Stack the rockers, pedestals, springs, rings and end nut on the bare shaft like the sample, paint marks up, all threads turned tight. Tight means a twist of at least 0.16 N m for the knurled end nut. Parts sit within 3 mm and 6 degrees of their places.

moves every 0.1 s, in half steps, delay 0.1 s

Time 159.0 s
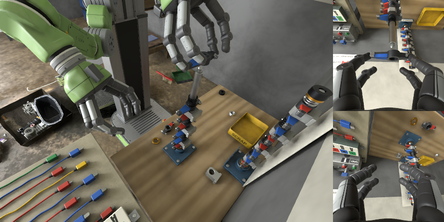C549 R478574305560575471543500591050t519467647i518533647m482533647r482467647e440567389 L520536319545574450575500567079t519550646i518455647m482464646r482536646e503530415

L498508504
L497518503
L499524501
L500522503
L501522504500498500500
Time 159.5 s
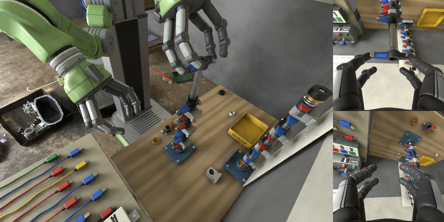C549 R478574305560575471543500591050t519467647i518533647m482533647r482467647e440567389 L520540318545574450575500567079t519550646i518455647m482464646r482536646e503533416

L500524503
L500534503500498500500
L501546504
L501560504500498500500
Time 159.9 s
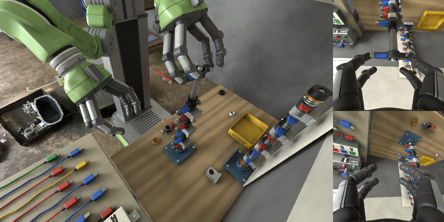C549 R478574305560575471543500591050t519467647i518533647m482533647r482467647e440567389 L520545318545574451574500568079t519549646i518455647m482464646r482536646e503535417

L500566503
L500556503500498500500
L501540504
L500518503
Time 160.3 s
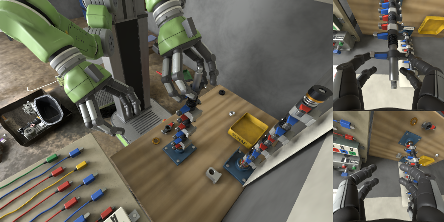C549 R478574305560575471543500591050t519467647i518533647m482533647r482467647e440567389 L520558318546574451573500569079t519549646i518454647m482464646r482536646e503541419

hold
hold
hold
R495508513500502500500t500495500i500505500m500506500r500494500 Lt500497500i500505500
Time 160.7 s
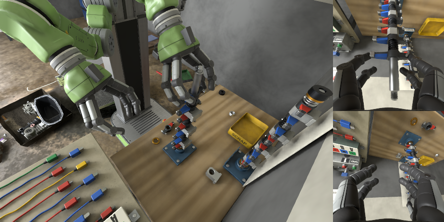C549 R478574305560575471543500591050t519467647i518533647m482533647r482467647e440567389 L520561318546574451573500569079t519549646i518455647m482464646r482536646e503543420

R489522526500506500500t500493500i500507500m500507500r500493500 L501496504t500501500i500501500
R481540542500508500500 Li500499500m500499500r500501500
R475552553499510499500 L501494504t500502500i500498500m500498500r500502500
R474556557499512499500r500498500 L500482503t500502500i500498500m500497500r500503500
